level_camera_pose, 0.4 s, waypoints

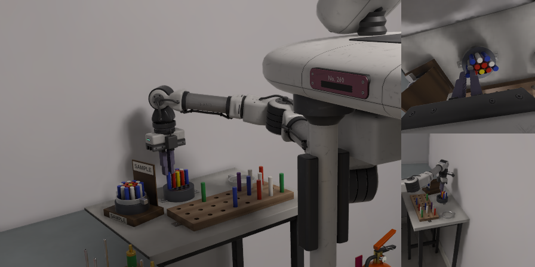R -128 483 1534, 0 100 -1, 83 0 56, 10. Camera 576, -1 24 97, 100 6 0
R468621633500600499583500556010

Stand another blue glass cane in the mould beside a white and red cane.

R468621633500600500583500555028
